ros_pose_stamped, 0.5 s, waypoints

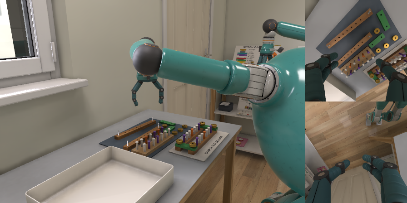R 347 -348 245, 0 0 -100, 0 100 0, 30, tips 0 -24 145, 12 23 147, -12 23 147. L 488 343 171, 0 1 -100, -44 -90 0, 91, tips 0 57 146, 12 -51 147, -12 -51 147. Base. Camera -333 922 445, 78 -57 -27, -60 -80 -2
right_pose: {position: {x: 0.3470, y: -0.3483, z: 0.2453}, orientation: {x: 0.000, y: -1.000, z: 0.000, w: 0.000}}
right_gripper: {position: 0.0296}
right_thumb: {thumb_x: 0.0000, thumb_y: -0.0236, thumb_z: 0.1454}
right_index: {index_x: 0.0115, index_y: 0.0230, index_z: 0.1467}
right_middle: {middle_x: -0.0115, middle_y: 0.0230, middle_z: 0.1467}
left_pose: {position: {x: 0.4877, y: 0.3433, z: 0.1707}, orientation: {x: -0.974, y: 0.227, z: 0.003, w: 0.002}}
left_gripper: {position: 0.0913}
left_thumb: {thumb_x: 0.0000, thumb_y: 0.0569, thumb_z: 0.1460}
left_index: {index_x: 0.0115, index_y: -0.0514, index_z: 0.1469}
left_middle: {middle_x: -0.0115, middle_y: -0.0514, middle_z: 0.1469}
base: {forward: 0.0000, left: 0.0000, turn_left: 0.000}

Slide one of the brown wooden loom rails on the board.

right_pose: {position: {x: 0.3471, y: -0.3483, z: 0.2453}, orientation: {x: 0.000, y: -1.000, z: 0.000, w: 0.000}}
right_thumb: {thumb_x: 0.0000, thumb_y: -0.0236, thumb_z: 0.1452}
right_index: {index_x: 0.0115, index_y: 0.0229, index_z: 0.1462}
right_middle: {middle_x: -0.0115, middle_y: 0.0229, middle_z: 0.1462}
left_pose: {position: {x: 0.4821, y: 0.3547, z: 0.0813}, orientation: {x: -0.833, y: 0.553, z: 0.003, w: 0.003}}
left_gripper: {position: 0.0568}
left_thumb: {thumb_x: 0.0000, thumb_y: 0.0421, thumb_z: 0.1461}
left_index: {index_x: 0.0115, index_y: -0.0296, index_z: 0.1469}
left_middle: {middle_x: -0.0115, middle_y: -0.0296, middle_z: 0.1469}
base: {forward: -0.0001, left: 0.0000, turn_left: 0.000}
